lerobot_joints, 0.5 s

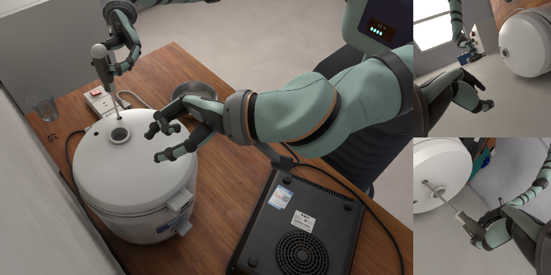R joints 58 57 -20 69 145 -62 -134, 682 -275 392, 94 34 -7, -34 94 -6, 23, tips 13 21 104, 20 57 105, 6 56 105. L joints 127 24 -138 47 38 37 18, 723 -47 427, 85 -25 -47, 28 96 0, 15, tips 13 -20 104, 13 -59 105, 5 -37 62. Torso joints 242. Camera 834 185 778, -39 -45 -80, -76 65 1
{"right_j1.pos": 57.6, "right_j2.pos": 56.5, "right_j3.pos": -19.6, "right_j4.pos": 68.8, "right_j5.pos": 145.1, "right_j6.pos": -62.2, "right_j7.pos": -133.5, "right_grip.pos": 29, "right_thumb_x.pos": 12.8, "right_thumb_y.pos": 20.8, "right_thumb_z.pos": 104.2, "right_index_x.pos": 20.2, "right_index_y.pos": 56.7, "right_index_z.pos": 105.2, "right_middle_x.pos": 5.5, "right_middle_y.pos": 56.2, "right_middle_z.pos": 105.1, "left_j1.pos": 127.3, "left_j2.pos": 23.6, "left_j3.pos": -138.0, "left_j4.pos": 47.4, "left_j5.pos": 37.6, "left_j6.pos": 37.4, "left_j7.pos": 17.6, "left_grip.pos": 19, "left_thumb_x.pos": 12.8, "left_thumb_y.pos": -19.9, "left_thumb_z.pos": 104.4, "left_index_x.pos": 12.6, "left_index_y.pos": -59.0, "left_index_z.pos": 105.0, "left_middle_x.pos": 5.0, "left_middle_y.pos": -36.8, "left_middle_z.pos": 62.5, "t1.pos": 241.9}

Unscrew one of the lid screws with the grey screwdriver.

{"right_j1.pos": 54.2, "right_j2.pos": 61.0, "right_j3.pos": -22.8, "right_j4.pos": 83.5, "right_j5.pos": 122.4, "right_j6.pos": -39.5, "right_j7.pos": -118.9, "right_grip.pos": 11, "right_thumb_x.pos": 16.9, "right_thumb_y.pos": 39.7, "right_thumb_z.pos": 98.3, "right_index_x.pos": 18.5, "right_index_y.pos": 46.7, "right_index_z.pos": 102.4, "right_middle_x.pos": 5.2, "right_middle_y.pos": 48.5, "right_middle_z.pos": 102.6, "left_j1.pos": 127.3, "left_j2.pos": 23.8, "left_j3.pos": -137.8, "left_j4.pos": 47.8, "left_j5.pos": 37.8, "left_j6.pos": 37.1, "left_j7.pos": 17.4, "left_grip.pos": 19, "left_thumb_x.pos": 13.0, "left_thumb_y.pos": -19.9, "left_thumb_z.pos": 104.4, "left_index_x.pos": 12.4, "left_index_y.pos": -59.2, "left_index_z.pos": 105.0, "left_middle_x.pos": 5.0, "left_middle_y.pos": -36.7, "left_middle_z.pos": 62.8, "t1.pos": 242.5}
